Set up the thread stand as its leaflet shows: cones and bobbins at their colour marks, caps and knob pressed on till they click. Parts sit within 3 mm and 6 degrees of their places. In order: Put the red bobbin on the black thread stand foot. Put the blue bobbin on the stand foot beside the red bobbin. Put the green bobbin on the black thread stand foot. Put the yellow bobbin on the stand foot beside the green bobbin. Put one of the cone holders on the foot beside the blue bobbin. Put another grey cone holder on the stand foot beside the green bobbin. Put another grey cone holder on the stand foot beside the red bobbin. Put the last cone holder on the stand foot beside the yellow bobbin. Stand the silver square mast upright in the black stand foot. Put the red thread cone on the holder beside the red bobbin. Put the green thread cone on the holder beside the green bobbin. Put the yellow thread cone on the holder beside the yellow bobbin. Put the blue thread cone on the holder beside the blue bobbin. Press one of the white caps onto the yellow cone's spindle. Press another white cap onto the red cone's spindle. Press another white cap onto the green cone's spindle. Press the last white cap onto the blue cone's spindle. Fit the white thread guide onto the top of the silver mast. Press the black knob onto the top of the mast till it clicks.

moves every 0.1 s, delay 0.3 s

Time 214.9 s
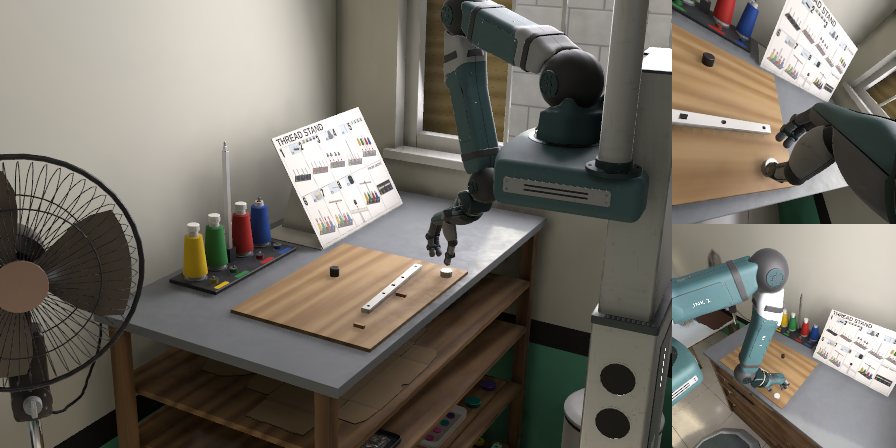C520 R561696742493600503459495591034t515522624i524571625m506571625e567560739

hold
hold
R500507501
R500513501
R501516501
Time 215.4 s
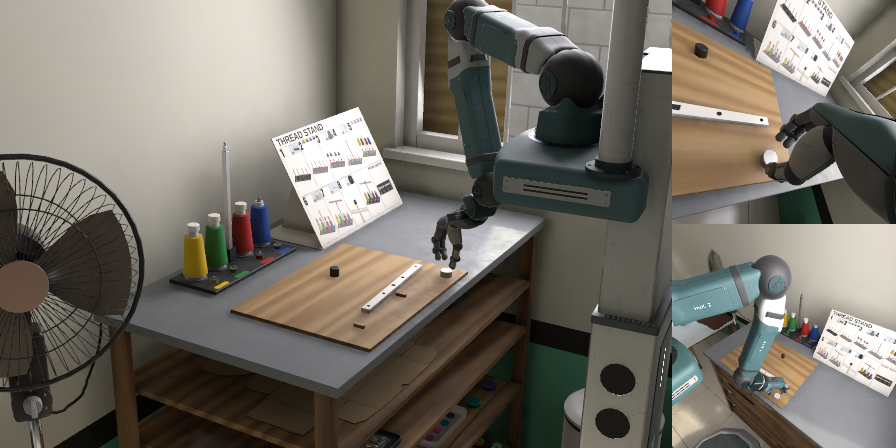C520 R563698742493600503461495592034t515522624i524571625m506571625e569563741

R501514501
R501509500500500500500
hold
hold
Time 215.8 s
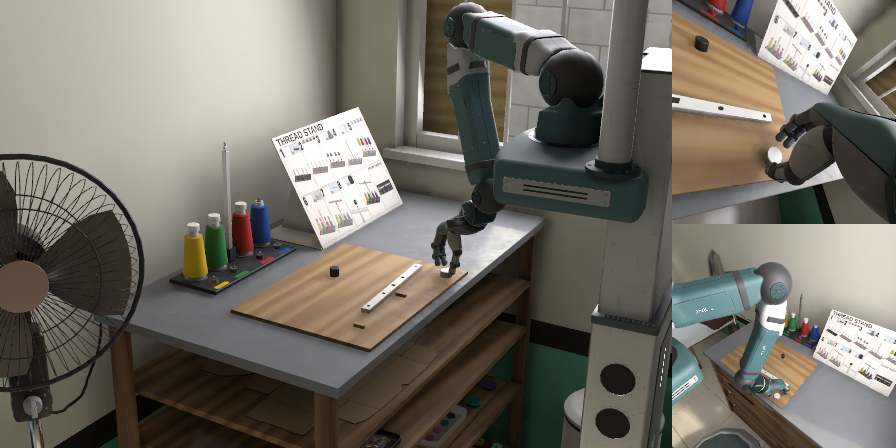C520 R563702742493600503461495592034t515522624i524571625m506571625e569568742

Rt500505500i500496500m500496500
hold
Ri500496500m500496500
Rt500503500i500496500m500496500
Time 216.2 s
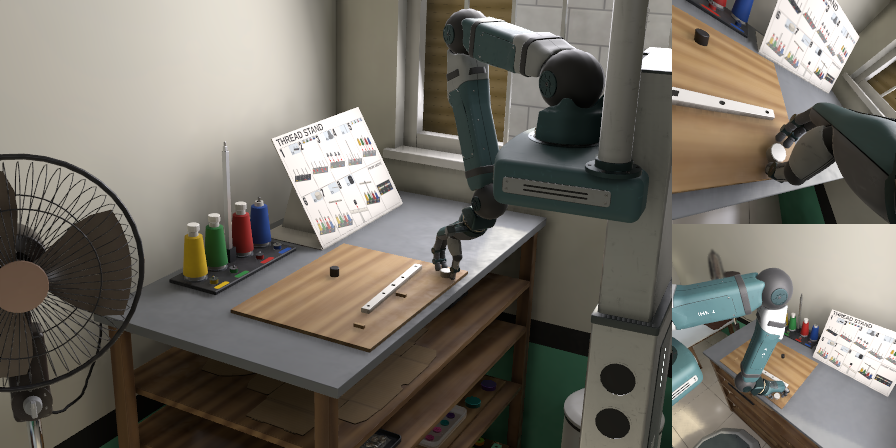C520 R564704742493600503461495592034t515522624i524571625m506571625e569570742

Rt500503500i500496500m500496500
Rt500503500
Rt500506499i499498499m500498499
Rt502520494i498492498m500492497
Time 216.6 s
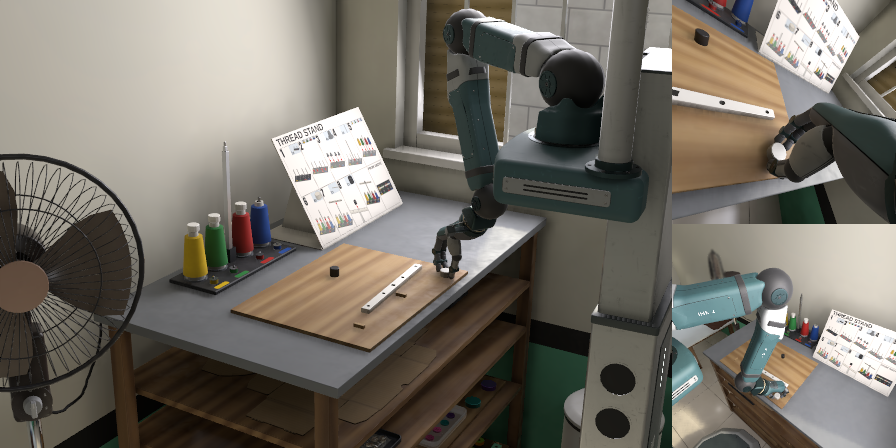C520 R564704742493600503461495592024t515527624i524566625m506566625e569570742

Rt503532487i498485495m499486494
Ri498484495m499486494
Rt503527490
Rt502519494i497487496m500490496
Rt502516495i498489497m500492497
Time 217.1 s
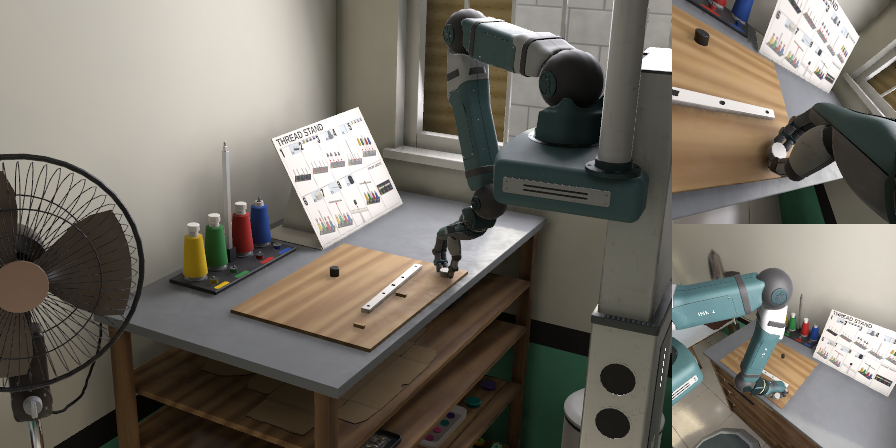C520 R564704742493600503461495592019t515530624i524565625m506564625e569570742

R499499500t502513496i498491498m501493498
R493494503500499500500t502512497i498492498m501494498
R485488507500497500500t501511497m500495498
R471484512500494500500t501511497i499493498
